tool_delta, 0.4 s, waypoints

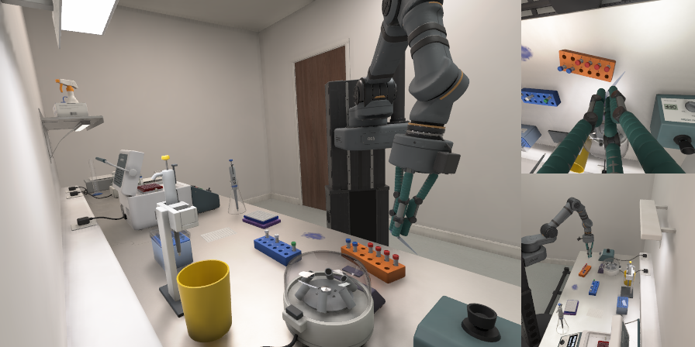R 279 237 536, -19 98 10, 95 20 -22, 10. Base. Camera 364, -1 17 99, 100 8 0

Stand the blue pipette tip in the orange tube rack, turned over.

R532463492552501515490 B500500500
